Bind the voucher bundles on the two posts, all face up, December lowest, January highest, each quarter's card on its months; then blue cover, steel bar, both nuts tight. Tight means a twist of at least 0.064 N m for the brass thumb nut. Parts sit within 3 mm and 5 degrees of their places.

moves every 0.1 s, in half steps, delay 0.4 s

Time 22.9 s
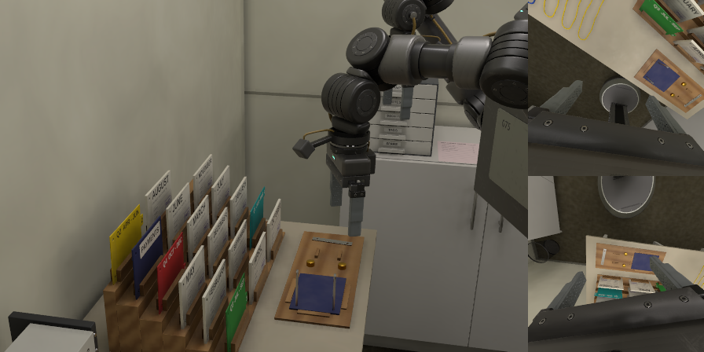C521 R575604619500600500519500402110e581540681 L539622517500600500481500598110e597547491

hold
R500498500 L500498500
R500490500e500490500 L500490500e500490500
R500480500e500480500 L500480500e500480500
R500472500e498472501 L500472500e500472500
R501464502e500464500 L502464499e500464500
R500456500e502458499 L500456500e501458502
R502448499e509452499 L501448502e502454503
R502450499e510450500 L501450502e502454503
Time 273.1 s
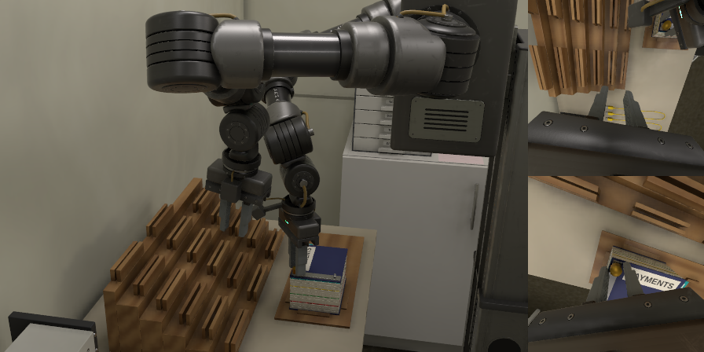C521 R520674562500600500454500589026e505577614 L489637533489599510593514466028e478540476

R500500500500390500500e502508503
R500500500500390500500
R501500502500388500500e500500500
R500500500500388500500e500500500
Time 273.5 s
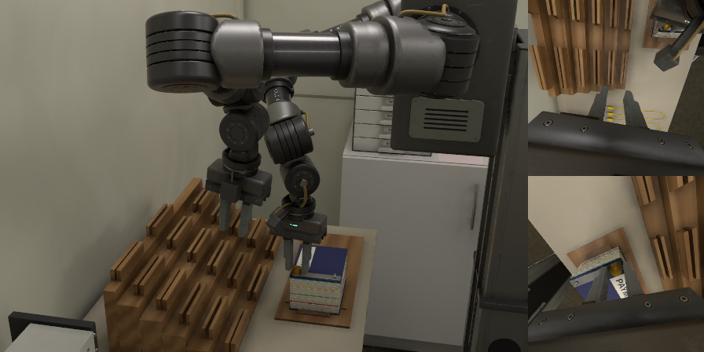C521 R520674562500600500404500527026e505577613 L489637533489599510593514466028e478540476

R502500499500388500500e501504502
R500500500500388500500
R500500500500396500500
R500498500500436500500
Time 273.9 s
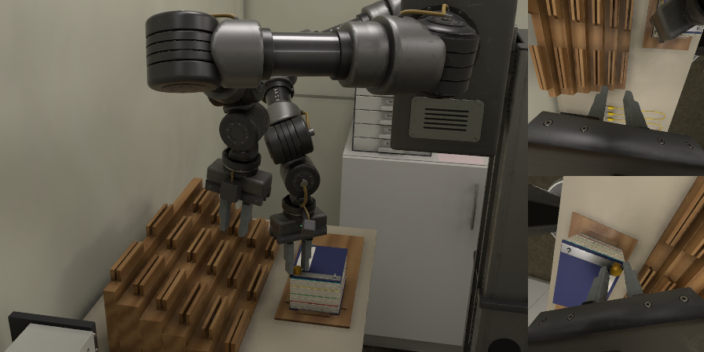C521 R520674562500600500415500448026e505577613 L489637533489599510593514466028e478540476

hold
R500500500500496500500
R500500500500500500474
hold
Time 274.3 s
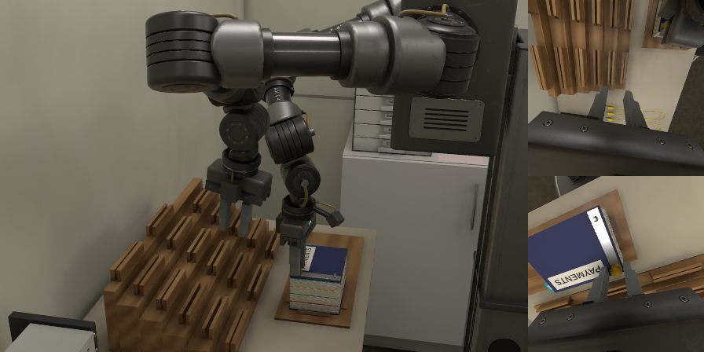C521 R520675562499600500479500402026e505575612 L489637533489599510593514466028e478540476

hold
R500500500
R500500500500508500500
R500500500500546500500
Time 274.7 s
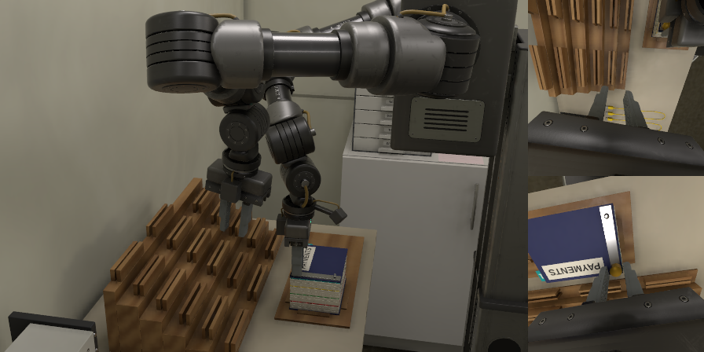C521 R520675562500600500489500401026e504574612 L489637533489599510593514466028e478540476

R500500500500586500500
R500500500500606500500
R500500500500610500500
R501500502500612500500
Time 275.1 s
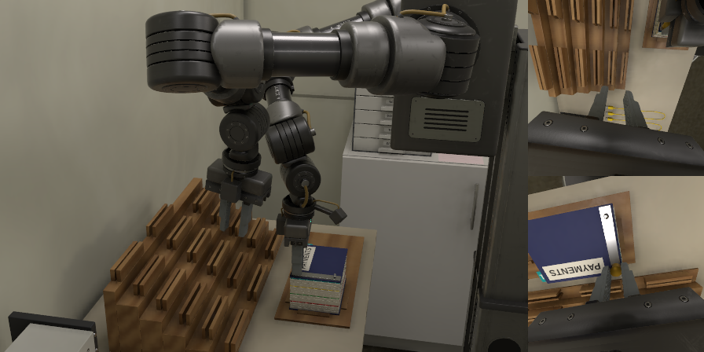C521 R520674562500600500487500401019e504574612 L489637533489599510593514466028e478540476

R501500502500612500500e505520511
R501500502500610500500e503510505
R501500502500610500500e500500500
R501500502500610500500e501502502
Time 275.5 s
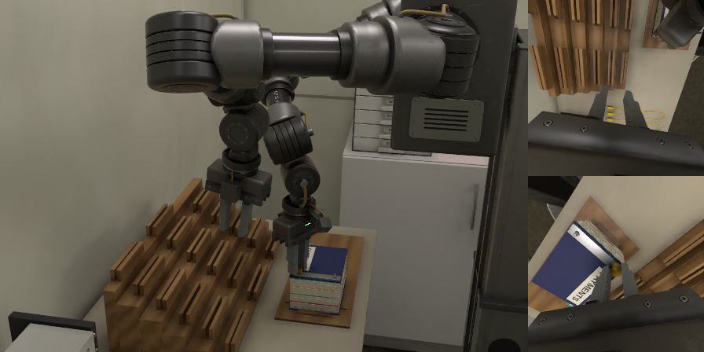C521 R520674562500600500425500433019e506580615 L489637533489599510593514466028e478540476

R501500502500612500500e498498501
R501500502500612500500e500500503
R503500500500612500500e500498500
R503500500500612500500e501502502
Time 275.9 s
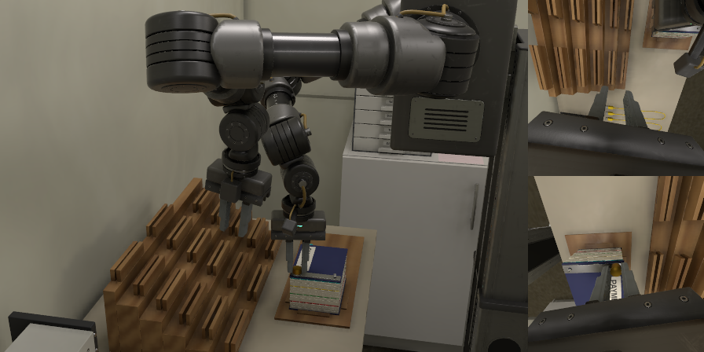C521 R520674562500600500400500509019e507582616 L489637533489599510593514466028e478540476

R503500500500612500500e500500500
R503500500500612500500e500502500
R503500500500612500500e499498498
R503500500500610500500e500500500
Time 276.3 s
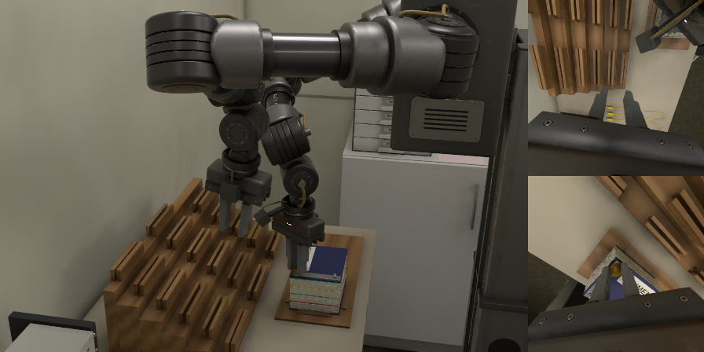C521 R520675562500600500439500579019e507582616 L489637533489599510593514466028e478540476

R503500500500610500500e500500500
R502500499500612500500e502502499
R502500499500610500500e500500497
R502500499500610500500e502504499
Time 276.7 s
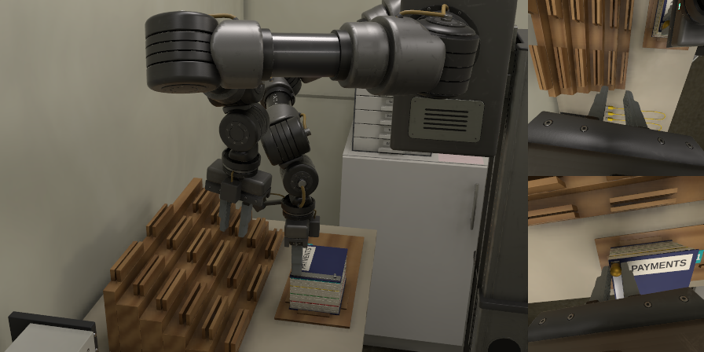C521 R520675562500600500518500598019e507582616 L489637533489599510593514466028e478540476

R502500499500610500500e499498498
R502500499500612500500e500500497
R502500499500612500500e500500497
R502500499500610500500e502502499
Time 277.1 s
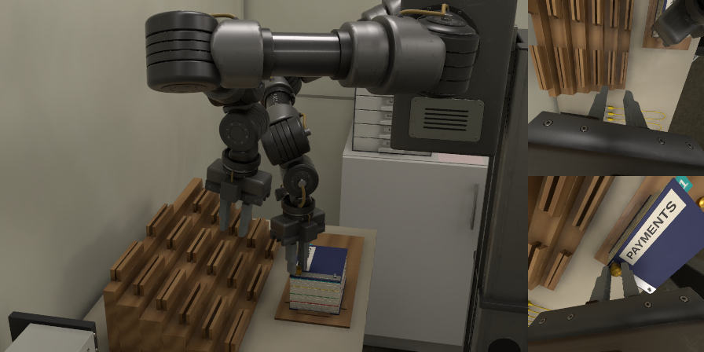C521 R520675562500600500584500554019e507582616 L489637533489599510593514466028e478540476

R502500499500612500500
R500500500500612500500e501506502
R500500500500604500500e499500498
R500500500500566500500
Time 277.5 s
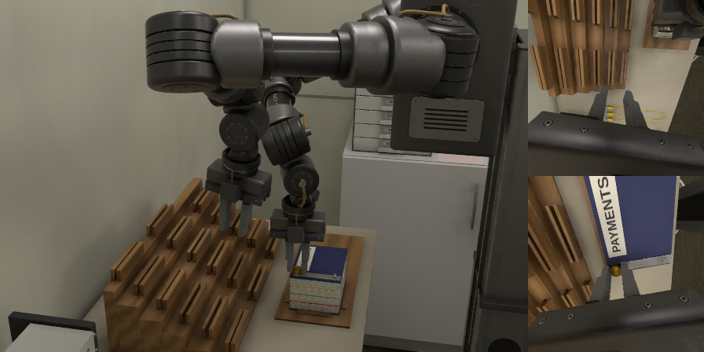C521 R520675562500600500597500476019e507582616 L489637533489599510593514466028e478540476

R500500500500524500500
hold
hold
R500500500500500500510
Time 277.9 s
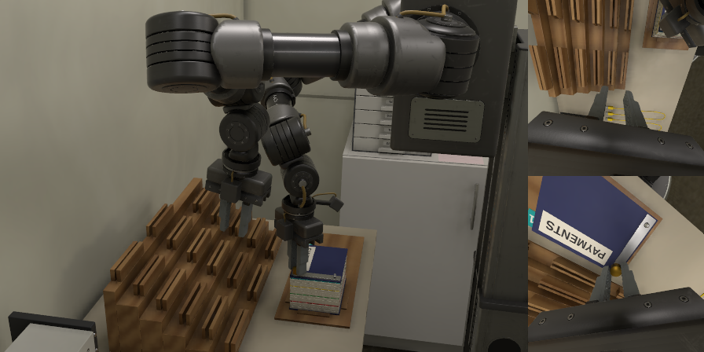C521 R520675562500600500550500413019e507583617 L489637533489599510593514466028e478540476

R500500500500500500507
hold
hold
hold
hold
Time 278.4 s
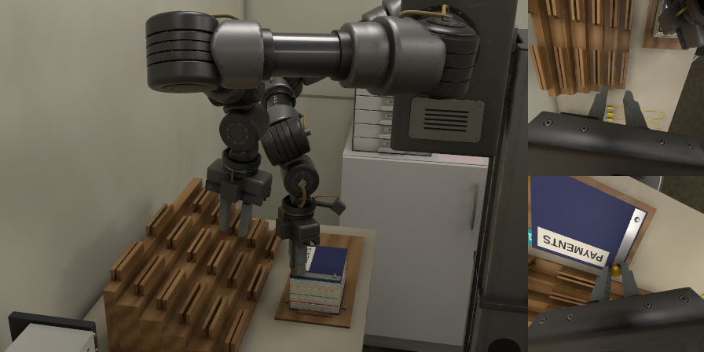C521 R520675562500600500540500408019e507584617 L489637533489599510593514466028e478540476

R500500500500476500500
R500500500500432500500
R500500500500400500500
R501500502500390500500e490466485
R500498500500388500500
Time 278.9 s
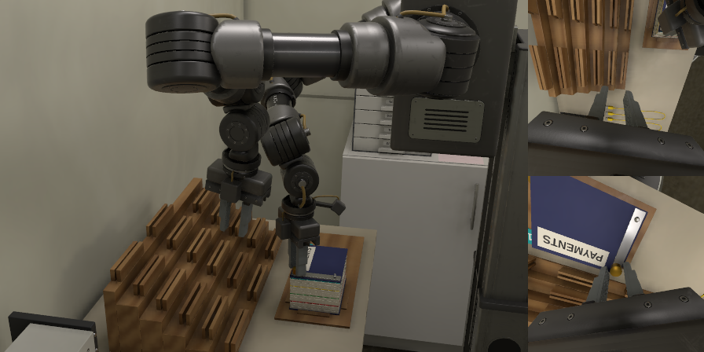C521 R520675562500600500540500408026e507584617 L489637533489599510593514466028e478540476

R502498499500390500500e497488492
R500500500500390500500
R501500502500388500500e501504502
R500500500500388500500
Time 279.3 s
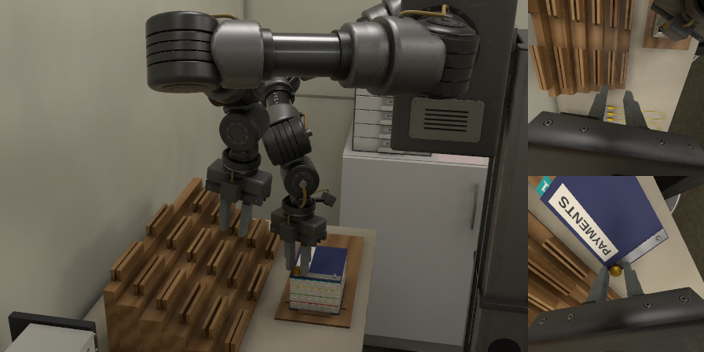C521 R520675562500600500587500450026e506579615 L489637533489599510593514466028e478540476

R500500500500388500500e501504502
R500500500500388500500e501504502
R501500502500390500500e500502503
R501500502500388500500e500498500
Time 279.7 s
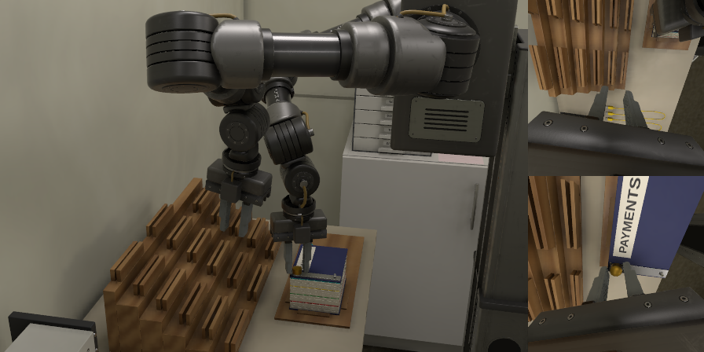C521 R520675562500600500596500529026e505577614 L489637533489599510593514466028e478540476

R500500500500390500500e500498500
R500500500500390500500e500498500
R500500500500388500500e498498501
R500498500500388500500e501504504
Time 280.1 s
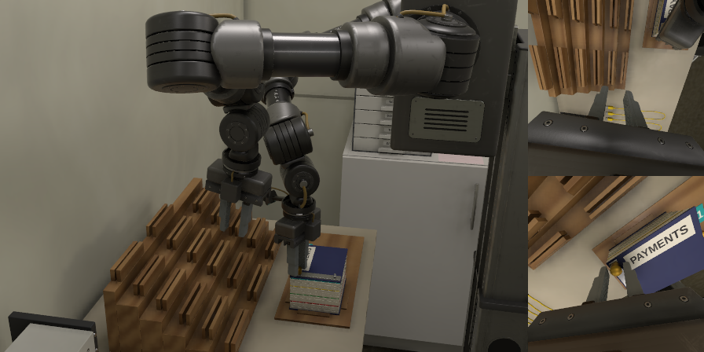C521 R520675562500600500543500590026e505577614 L489637533489599510593514466028e478540476

R500500500500388500500
R500500500500390500500e500502503
R500500500500388500500
R500500500500390500500e500502503
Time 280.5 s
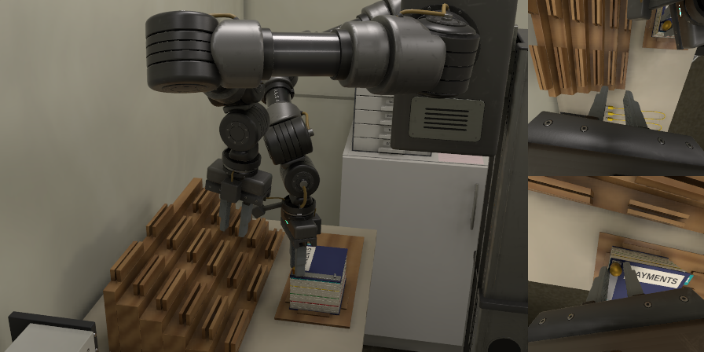C521 R520675562500600500464500593026e505577614 L489637533489599510593514466028e478540476

R500498500500390500500e501502502
R500500500500388500500e502506506
R501500502500388500500
R501500502500390500500e500502503
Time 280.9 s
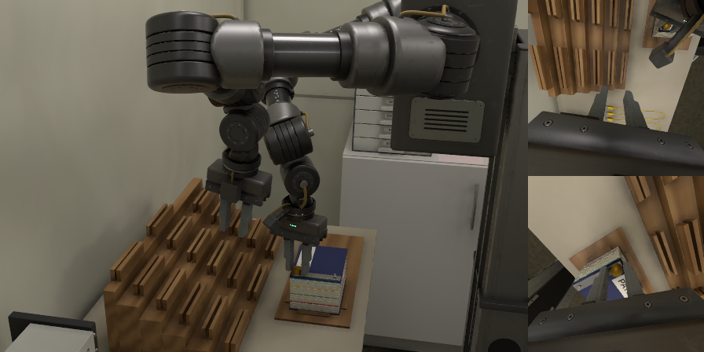C521 R520675562500600500407500536026e505577613 L489637533489599510593514466028e478540476

R500498500500390500500
R500500500500388500500e500500500
R500500500500390500500e500496497
R502500499502416499500
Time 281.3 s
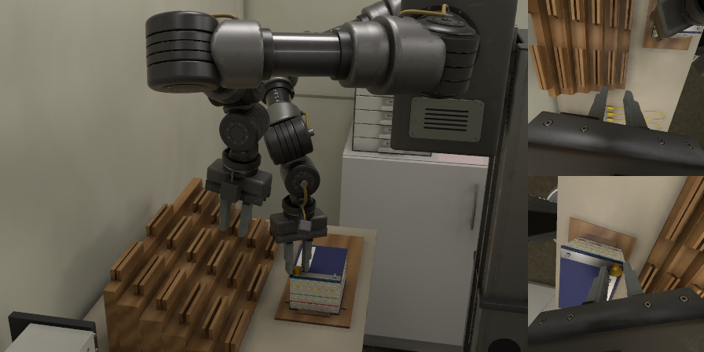C521 R520675562500600500410500456026e505577613 L489637533489599510593514466028e478540476

R500500500500458500500
R500500500
hold
R500500500500500500474
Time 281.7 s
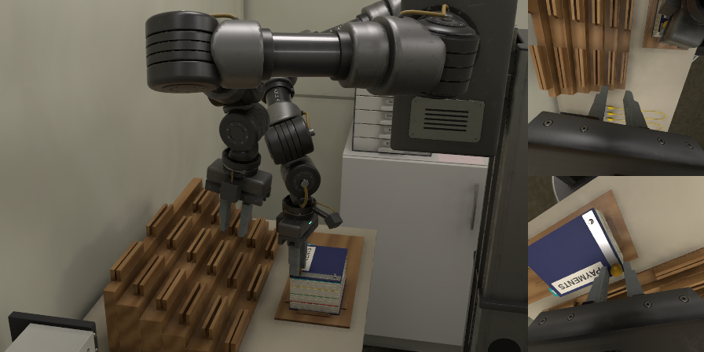C521 R520675562500600500471500404026e505576613 L489637533489599510593514466028e478540476

hold
hold
hold
hold
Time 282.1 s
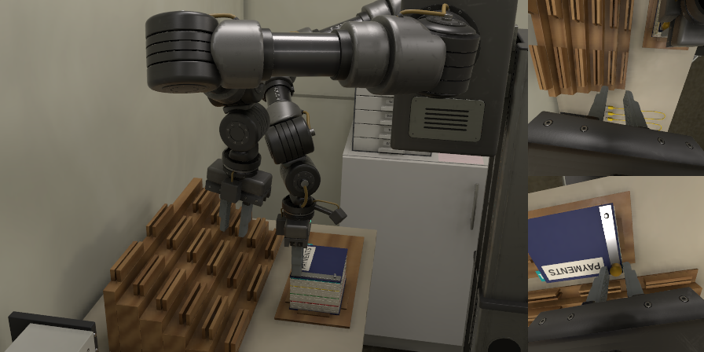C521 R520675562500600500489500401026e505575613 L489637533489599510593514466028e478540476

hold
R502498499500526500500
R502500499500570500500
R500500500499600498500
R501500502499608498500
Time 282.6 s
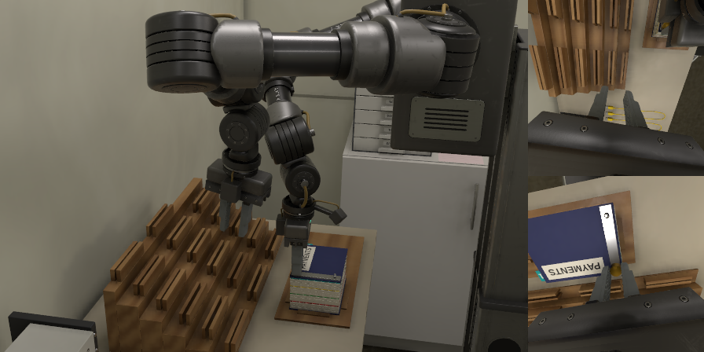C521 R520675562500600500489500401019e505575612 L489637533489599510593514466028e478540476

R501500502500610500500
R501500502500610500500e505516507
R500500500500610500500
R500500500500612500500e499498498
